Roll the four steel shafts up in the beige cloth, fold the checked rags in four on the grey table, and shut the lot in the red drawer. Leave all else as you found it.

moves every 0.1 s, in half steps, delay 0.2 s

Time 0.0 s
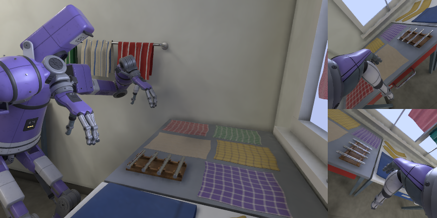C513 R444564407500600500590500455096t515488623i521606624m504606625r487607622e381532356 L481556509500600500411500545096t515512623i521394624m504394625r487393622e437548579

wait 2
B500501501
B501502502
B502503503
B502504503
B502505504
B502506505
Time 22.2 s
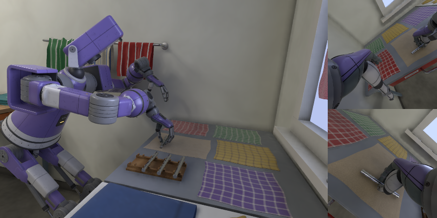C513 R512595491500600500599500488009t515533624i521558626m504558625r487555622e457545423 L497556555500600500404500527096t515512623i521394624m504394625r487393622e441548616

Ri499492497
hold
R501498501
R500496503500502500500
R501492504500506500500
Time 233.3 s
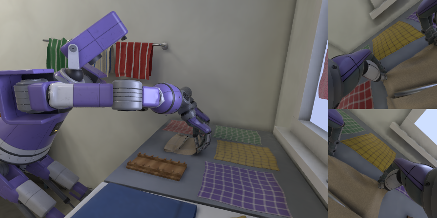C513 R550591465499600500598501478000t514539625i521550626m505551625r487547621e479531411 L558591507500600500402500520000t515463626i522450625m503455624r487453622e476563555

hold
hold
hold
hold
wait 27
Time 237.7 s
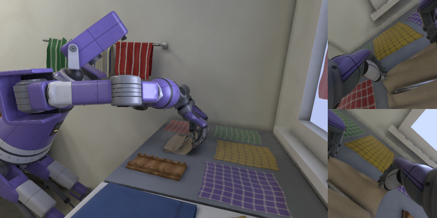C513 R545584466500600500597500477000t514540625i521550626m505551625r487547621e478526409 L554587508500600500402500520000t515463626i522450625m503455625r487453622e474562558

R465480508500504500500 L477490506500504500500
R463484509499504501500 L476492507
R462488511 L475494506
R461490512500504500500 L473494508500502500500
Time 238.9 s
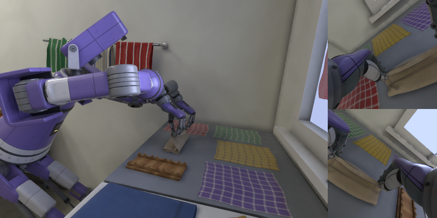C513 R521579472501600500596499471000t514540625i521550626m505551625r487547621e476519408 L538584513501600500403501526000t515463626i522450625m503455625r487453622e464561570

R466520509 L473508508499504501500
R470520508499502501500 L475510506
R477518506500502500500 L479508507
R482514505500502500500 L483508506501502501500
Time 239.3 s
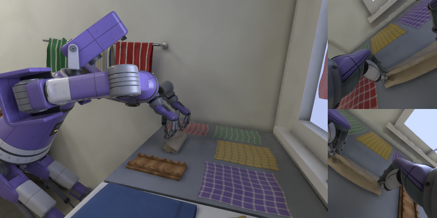C513 R514583474500600500595500469000t514540625i521550626m505551625r487547621e477521409 L532586514500600500404500528000t515463626i522450625m503455625r487453622e459561574

R487508502 L489504503
R490506502 L493504502
R496504501
hold
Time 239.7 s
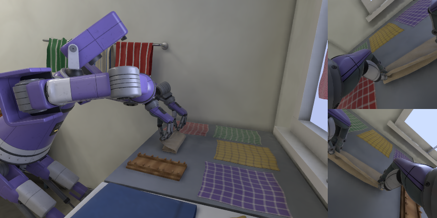C513 R510585475500600500595500468000t514540625i521550626m505551625r487547621e477522410 L529587515500600500404500529000t515463626i522450625m503455625r487453622e457561576

hold
hold
hold
hold
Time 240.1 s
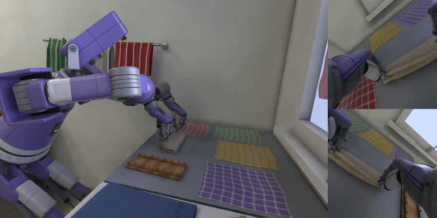C513 R510586475500600500595500468000t514540625i521550626m505551625r487547621e477522410 L529587516500600500404500529000t515463626i522450625m503455625r487453622e457561576

hold
hold
hold
hold
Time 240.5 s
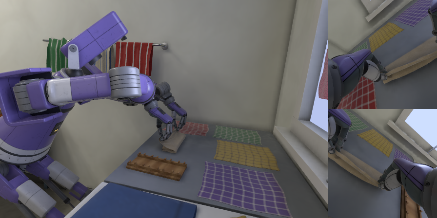C513 R510586475500600500595500468000t514540625i521550626m505551625r487547621e477522410 L529587516500600500404500529000t515463626i522450625m503455625r487453622e457561576

hold
hold
hold
hold
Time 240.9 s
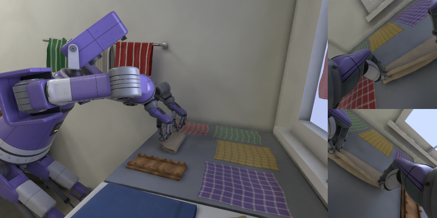C513 R510586475500600500595500468000t514540625i521550626m505551625r487547621e477522410 L529587516500600500404500529000t515463626i522450625m503455625r487453622e457561576

hold
hold
hold
hold
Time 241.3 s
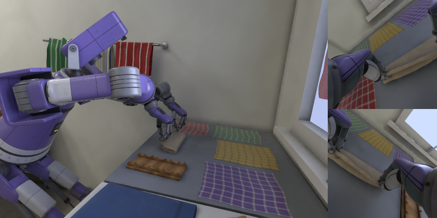C513 R510586475500600500595500468000t514540625i521550626m505551625r487547621e477522410 L529587516500600500404500529000t515463626i522450625m503455625r487453622e457561576

hold
hold
hold
hold
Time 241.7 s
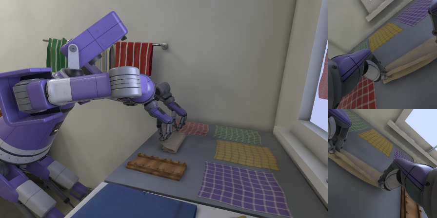C513 R510586475500600500595500468000t514540625i521550626m505551625r487547621e477522410 L529587516500600500404500529000t515463626i522450625m503455625r487453622e457561576

hold
hold
hold
hold
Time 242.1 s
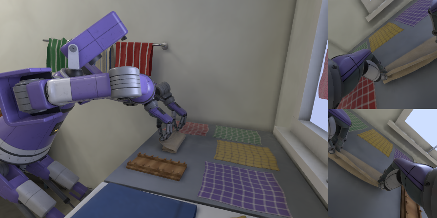C513 R510586475500600500595500468000t514540625i521550626m505551625r487547621e477522410 L529587516500600500404500529000t515463626i522450625m503455625r487453622e457561576

hold
hold
R497502500 L497500500
R496502501 L496502501
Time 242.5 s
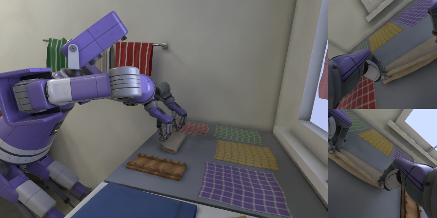C513 R510586475500600500595500468000t514540625i521550626m505551625r487547621e477522410 L529587516500600500404500529000t515463626i522450625m503455625r487453622e457561576

R492506503 L492504503
R489510503 L489506503e487488513
R485514505 L485506505e483490514
R483514506 L483506506
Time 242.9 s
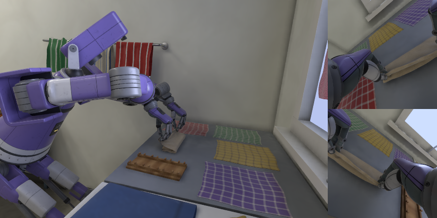C513 R509587476500600500595500468000t514540625i521550626m505551625r487547621e477522410 L528588516500600500404500529000t515463626i522450625m503455625r487453622e456560577

R483516506 L482510505
R486518503 L483510506
R487516502 L487508504
R490516502 L489508503
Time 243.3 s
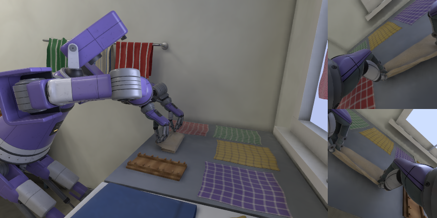C513 R506590477500600500595500468000t514540625i521550626m505551625r487547621e478524411 L524589517500600500404500529000t515463626i522450625m503455625r487453622e453559580

R493512502 L493506502
L496504501
R499502501
hold
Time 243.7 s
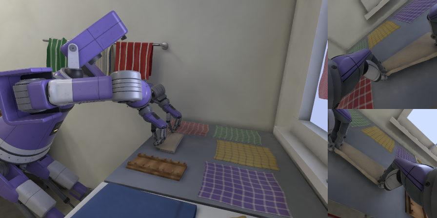C513 R504593477500600500595500468000t514540625i521550626m505551625r487547621e478525412 L522591517500600500404500529000t515463626i522450625m503455625r487453622e451559581

R500500500 L499500501
hold
hold
hold
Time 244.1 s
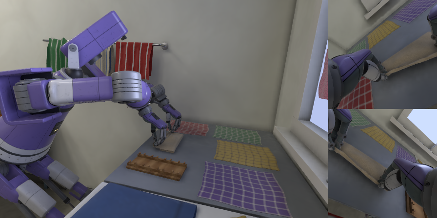C513 R504593477500600500595500468000t514540625i521550626m505551625r487547621e478525412 L522591518500600500404500529000t515463626i522450625m503455625r487453622e451559581

hold
hold
hold
hold
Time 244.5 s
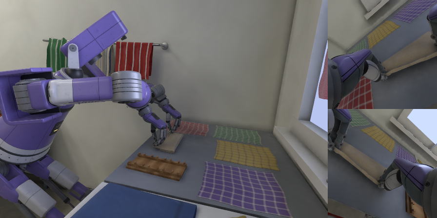C513 R504593477500600500595500468000t514540625i521550626m505551625r487547621e478525412 L522591518500600500404500529000t515463626i522450625m503455625r487453622e451559581

hold
hold
hold
hold
